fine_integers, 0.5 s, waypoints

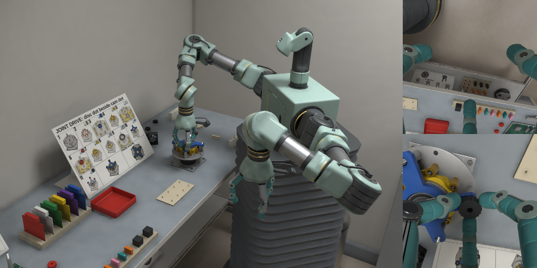R 385 -222 121, 0 0 -100, 88 47 0, 26, tips 0 -20 147, 18 10 146, -19 11 147. L 327 392 268, 0 0 -100, 1 100 0, 92, tips 0 54 147, 47 -27 147, -46 -27 146. Base. Camera 731 1304 1004, -23 -85 -47, -97 25 1
38548,-22229,12112,-16117,-26964,27,2573,0,-2021,14660,1774,1015,14648,-1922,1058,14685,32732,39247,26788,-88,-31411,-8,9159,0,5367,14706,4682,-2719,14680,-4639,-2680,14643,0,0,0

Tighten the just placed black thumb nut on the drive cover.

38631,-22193,11942,-17179,-26295,47,798,0,-1128,14329,733,397,14137,-739,400,14172,32713,39242,26762,-88,-31411,-16,9177,0,5473,14703,4653,-2695,14680,-4583,-2637,14645,-3,-18,10
